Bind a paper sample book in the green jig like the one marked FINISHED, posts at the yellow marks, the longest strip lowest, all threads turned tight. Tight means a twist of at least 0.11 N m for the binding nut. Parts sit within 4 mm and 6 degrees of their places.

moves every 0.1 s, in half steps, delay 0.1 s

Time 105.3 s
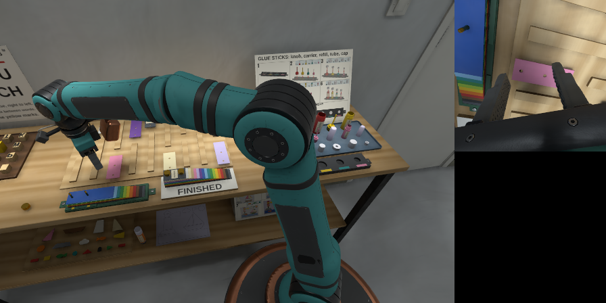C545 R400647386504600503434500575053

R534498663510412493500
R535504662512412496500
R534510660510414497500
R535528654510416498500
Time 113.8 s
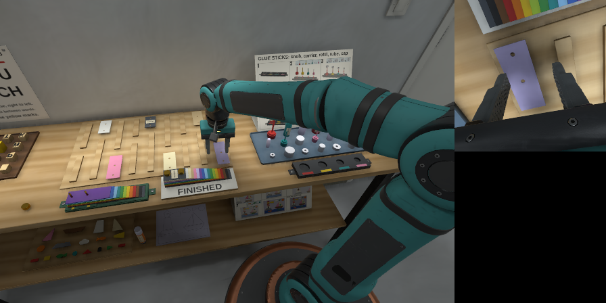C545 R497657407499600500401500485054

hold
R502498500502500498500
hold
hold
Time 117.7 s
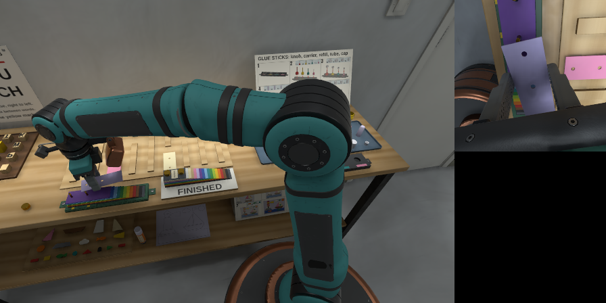C545 R403649362501600500466500594043

R446510472499524502500
R476504488
hold
hold
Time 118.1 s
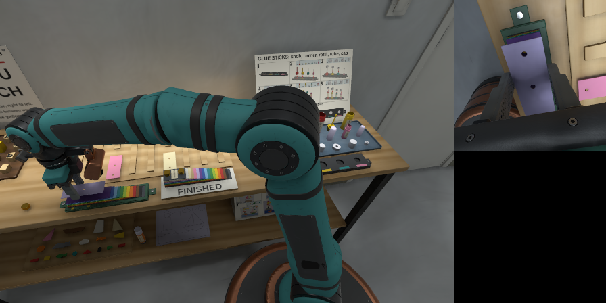C545 R394652358500600500480500598043

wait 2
R502500498
R502504498
R502508498
R502510498
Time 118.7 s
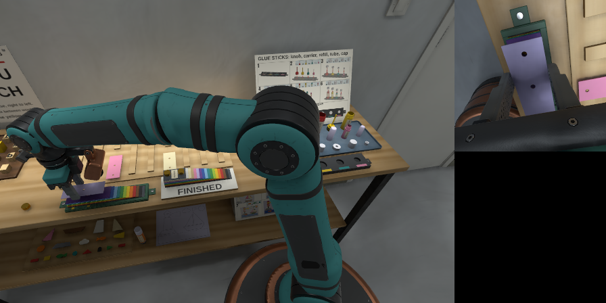C545 R394652358500600500480500598043

R502516498
R502520498
R502522498
R502516500
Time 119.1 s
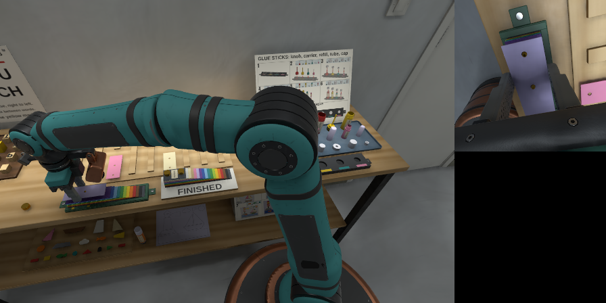C545 R394655358500600500480500598043

hold
R502502498500502500510
R502498498500502500508
hold
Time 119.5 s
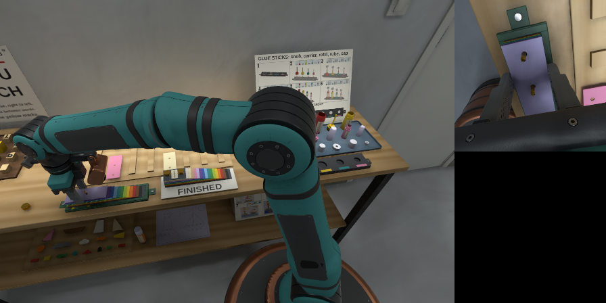C545 R394658358500600500480500598046

hold
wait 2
R502476498
R504456503500494500500
R510440520500468500500
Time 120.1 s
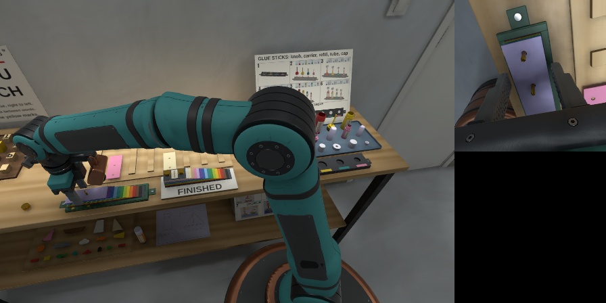C545 R394657358500600500481500598051

R518444540500438500503
R527460558500414500500
R529474566500404500500
R530486568500402500500
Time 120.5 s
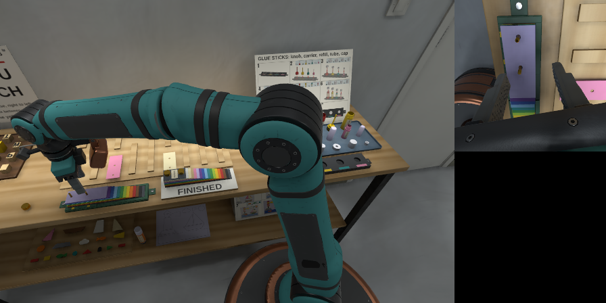C545 R396648364500600500454500589054

R531492567502402501500
R531498566501402501500
R531504567501400502500
R530520566500402500500
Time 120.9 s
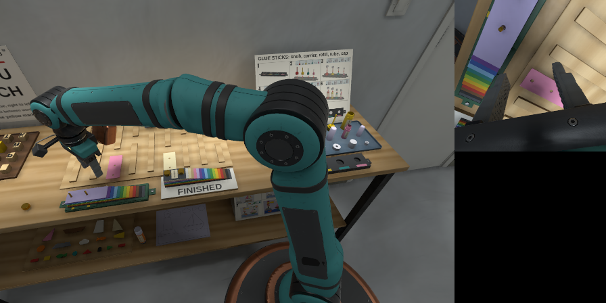C545 R401647375500600500413500549054

R528536564500406500500
R523554552502422500500
R519560539502440500500
R513546521502466500500
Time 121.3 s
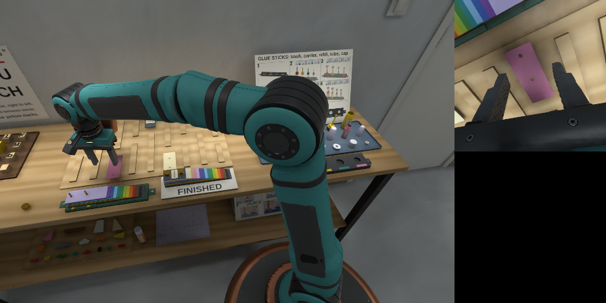C545 R405652386500600500400500495054

hold
hold
R502496500
R500496500500500500500
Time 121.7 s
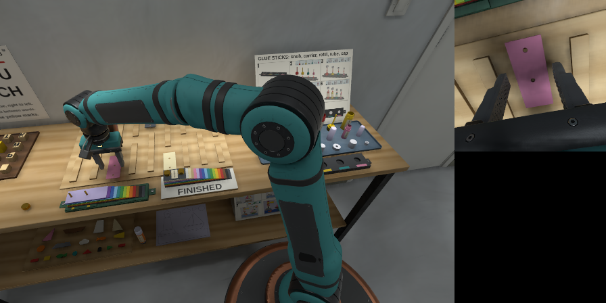C545 R407659389500600500402500480054

hold
hold
R502508498
R502520498500500502500
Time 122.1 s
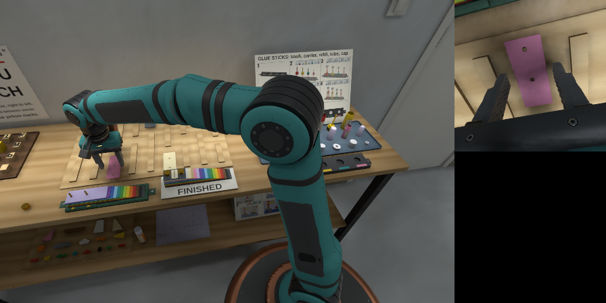C545 R406659389500600500402500480054

R502526498
R502520500
R502510498
R502504498500500500486
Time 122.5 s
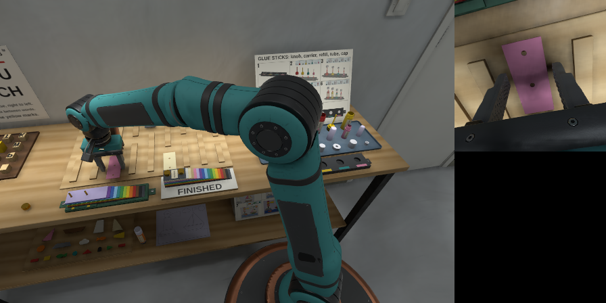C545 R406663389500600500402500480054

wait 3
R502496498500500500495
hold
hold
R501476496500506500500
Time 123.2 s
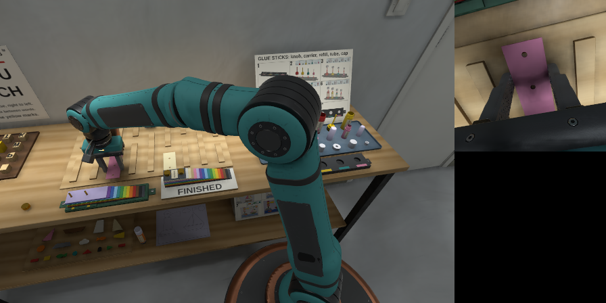C545 R407663389500600500402500480043

R498456489500516500500
R489430471502540500500
R484420453502564500500
R477428439500584500500
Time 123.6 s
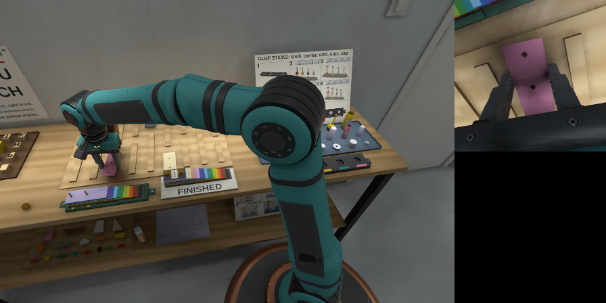C545 R405656387500600500400500494043

R474450436500592500500
R474472435498594500500
R474486435500594500500
R476494434498594501500
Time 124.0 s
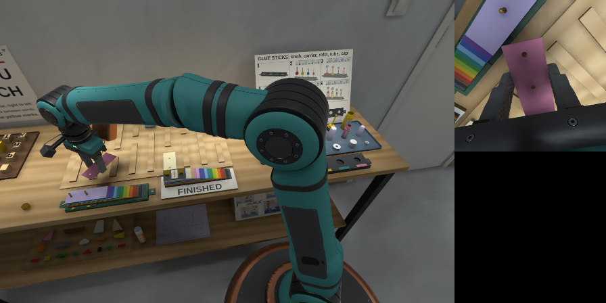C545 R401648376500600500411500546043

R474498434500594500500
R475504435498592501500
R476508437500588500500
R481516447500576500500
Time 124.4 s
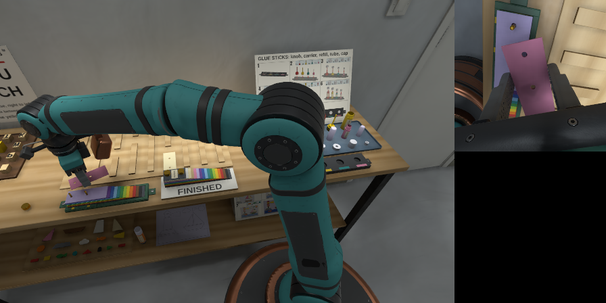C545 R396648365500600500448500586043

R484518458500560500500
R491514473499536502500
R498506487499518502500
hold
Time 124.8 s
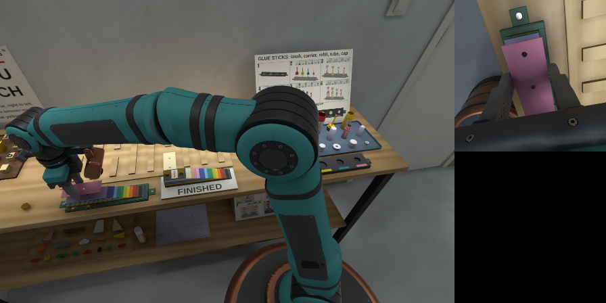C545 R393652358500600500479500598043

hold
hold
R502500498
R502504498
R502508498
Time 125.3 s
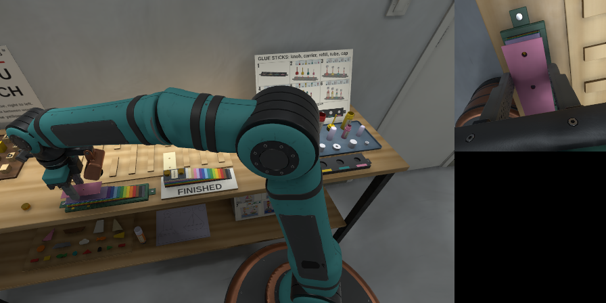C545 R393652358500600500481500598043

R502512498
R504518499
R504524499
R502522498
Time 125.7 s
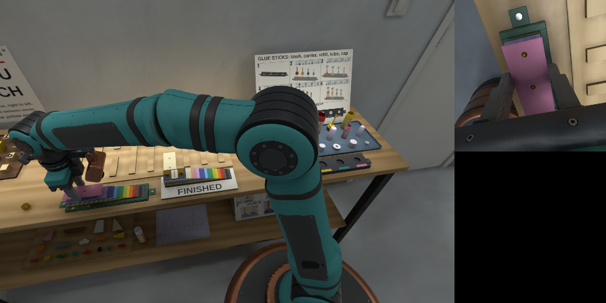C545 R394655358500600500480500598043

R500510498500500500510
R502500498500500500508
hold
hold
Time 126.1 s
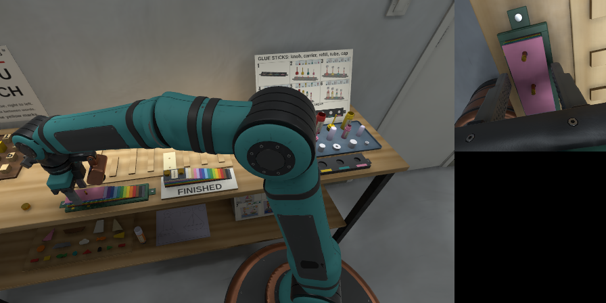C545 R394657358500600500480500598051

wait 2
R504476501500498500500
R510456510500494500500
R534444542501480496500
R561450578504466491503
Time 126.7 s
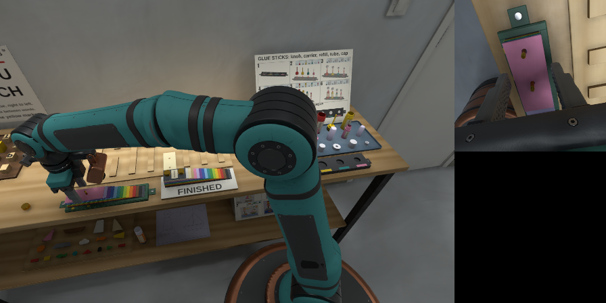C545 R394655359500600500479500598051

R586464611505454487500
R595474627507446485500
R602480633508444486500
R603484633509442486500
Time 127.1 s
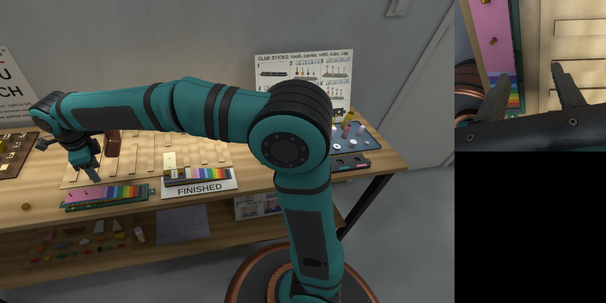C545 R406648374506600503457500590051

R605490633513442486500
R606492634514442488500
R606494634515442489500
R603496635514444489500
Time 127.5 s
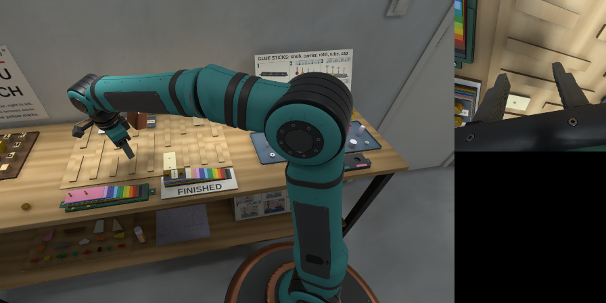C545 R423646397511599511429500571054

R603498635515444490500
R603498633516442491500
R604502634518442494500
R603504632518442496500
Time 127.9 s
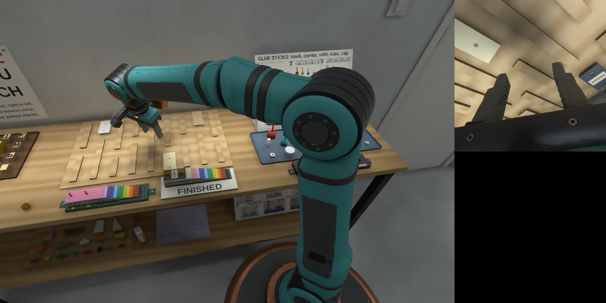C545 R440646420511597522410500543054

R603510632518444496500
R601518629518444497500
R598532626518446499500
R591544617518450500500
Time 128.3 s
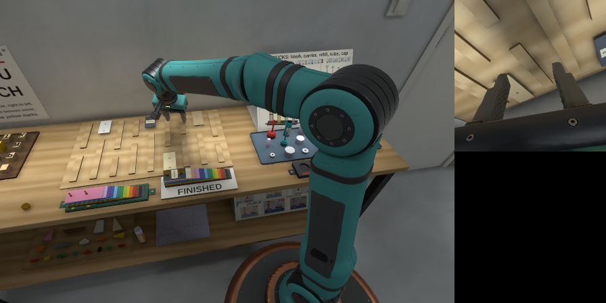C545 R457648443504594533401500511054

R577548598516458502500
R561546575512468501500
R537530546508480501500
hold
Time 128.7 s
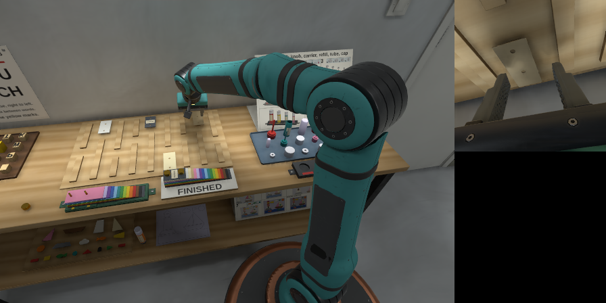C545 R470656460494591540401500485054

hold
hold
hold
R502510498
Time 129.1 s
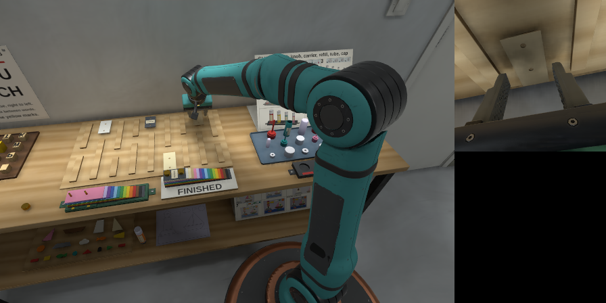C545 R473658463492591541402500480054

R502520498
R502526498
R500520498
R500512498
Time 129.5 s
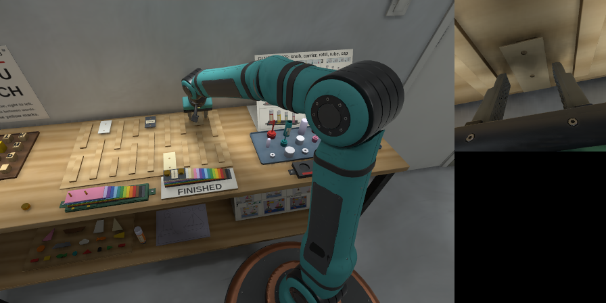C545 R473661463492591542402500481054

R502504498500500500486
hold
hold
hold
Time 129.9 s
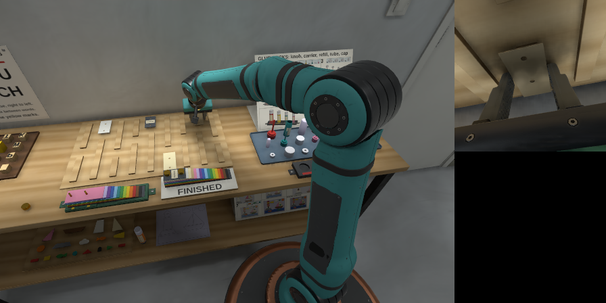C545 R473662463492591541402500481043

hold
R500496500500500500495
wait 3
R496480489502504500500
R486462477502508500500
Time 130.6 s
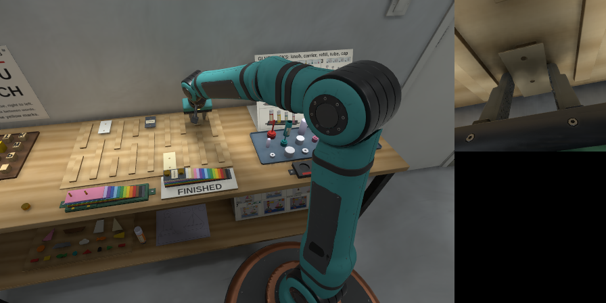C545 R472662463492591541402500481043

R464444446500522500500
R441440418500534500500
R423444393500546500500
R414450382500550500500
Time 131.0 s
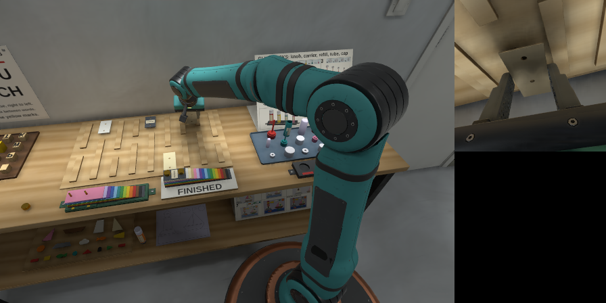C545 R466654454498590543400500494043

R411462376498552500500
R409472375498554500500
R406480373498554500500
R407486371500554500500
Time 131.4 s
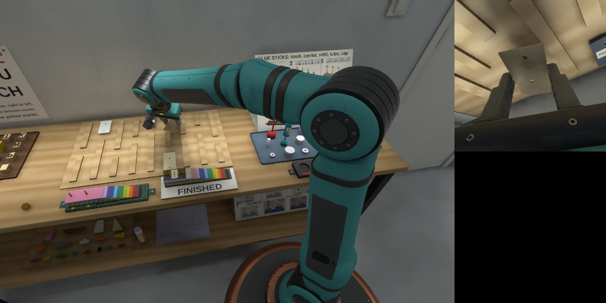C545 R450648433511590541403500525043

R406490370498554501500
R406494369498556501500
R405496368498556501500
R404498369498556501500
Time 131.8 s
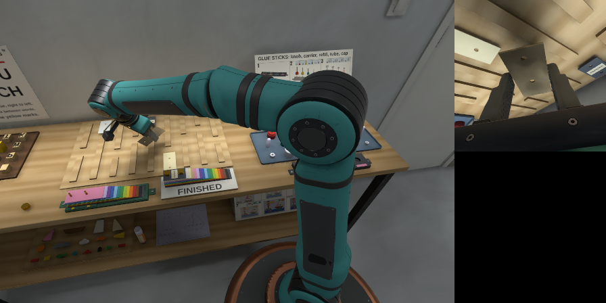C545 R434646411523590536416499555043

R403500368498556501500
R405502368497556500500
R404504367497558500500
R404506369497558500500
